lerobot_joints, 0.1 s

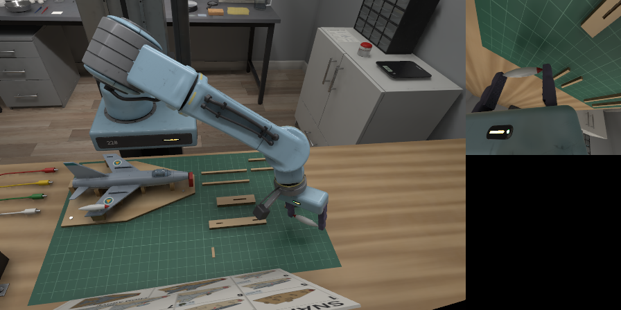R joints -11 63 53 90 -81 51 -59, 518 428 47, 16 24 -96, -69 -67 -28, 65. Torso joints 526. Base. Camera 852 205 583, -70 14 -70, 14 99 6
{"j1.pos": -11.3, "j2.pos": 62.6, "j3.pos": 53.4, "j4.pos": 89.8, "j5.pos": -80.7, "j6.pos": 50.9, "j7.pos": -59.3, "grip.pos": 90, "t1.pos": 525.9, "forward.pos": 0.0, "left.pos": 0.0, "turn_left.pos": 0.0}

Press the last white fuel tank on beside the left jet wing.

{"j1.pos": -14.0, "j2.pos": 54.7, "j3.pos": 44.9, "j4.pos": 101.0, "j5.pos": -96.3, "j6.pos": 43.7, "j7.pos": -47.8, "grip.pos": 36, "t1.pos": 525.9, "forward.pos": 0.0, "left.pos": 0.0, "turn_left.pos": 0.0}
